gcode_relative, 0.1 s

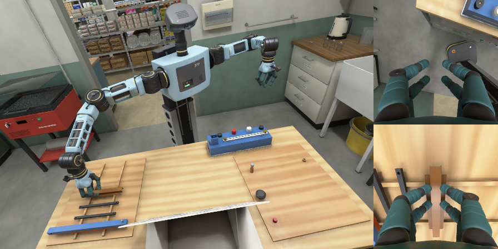R 198 -716 37, 0 0 -100, -82 57 0, 14, tips 19 -15 130, 19 15 131, -19 15 131, -19 -15 131. L 363 338 234, 0 0 -100, -26 -97 0, 24, tips 18 20 131, 19 -20 131, -19 -19 131, -19 20 131. Base. Camera 956 -589 770, -69 41 -60, 59 79 -14

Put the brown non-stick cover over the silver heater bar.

T1 G91 G1 X0.0 Y-0.5 Z5.5 A0.0 B0.0 C0.0 S0.0
T2 G91 G1 X0.0 Y0.0 Z0.0 A0.0 B0.0 C0.0 S23.4
